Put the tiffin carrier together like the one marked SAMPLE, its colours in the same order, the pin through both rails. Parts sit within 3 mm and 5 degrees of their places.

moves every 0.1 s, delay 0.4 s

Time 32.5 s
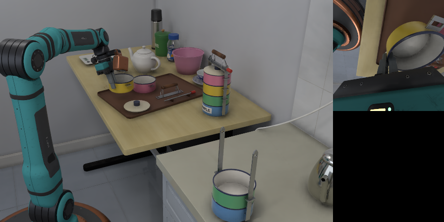C527 R442668639529594484547500588005

R534474432500502499500
R534474432
R534474432
R534474432
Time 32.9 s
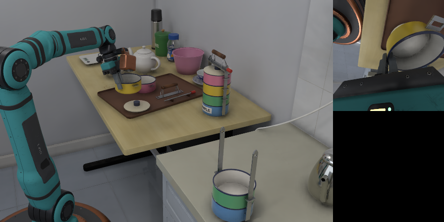C527 R452660619529594484548500588005

R534474432500501499500
R534475432
R534475432
R534475432499501499500
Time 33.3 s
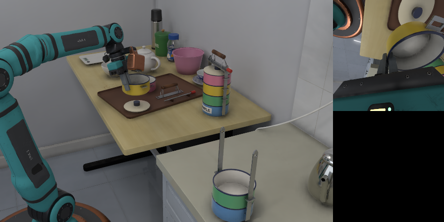C527 R461654601528595484549500587005

R534474433
R535474433499502499500
R535474433
R535474432
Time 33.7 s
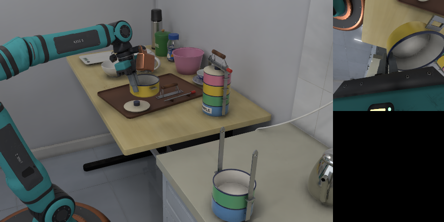C527 R472647581528595484550500587005

R534474432
R534474432499501499500
R535474432
R535475432499502499500
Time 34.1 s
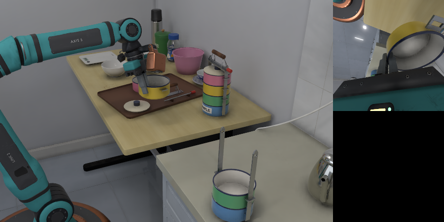C527 R483639561528595484551500586005

R535474432
R535475432
R535475432500501499500
R535475432
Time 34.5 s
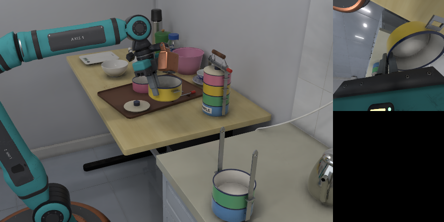C527 R493632541528595483551500586005

R535476432500501499500
R535478431
R535480430499502500500
R536483429
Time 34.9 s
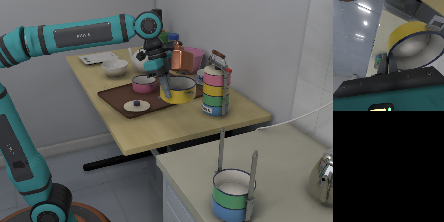C527 R504624520528595483553500585005

R536486429
R536489429
R536492429500501499500
R536496429
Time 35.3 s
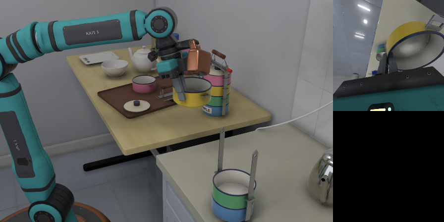C527 R514618500528595483553499585005

R536500430500502499500
R534505433
R530508439
R523509451
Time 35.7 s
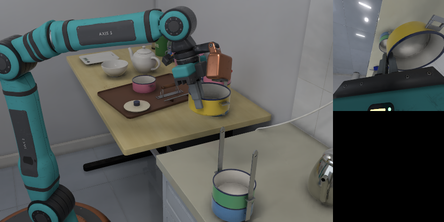C527 R525614479527595483554500584005

R516508465
R509505479
hold
hold
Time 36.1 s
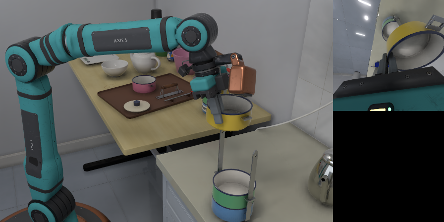C527 R537616456527595483556499583005

hold
R499498501
hold
hold
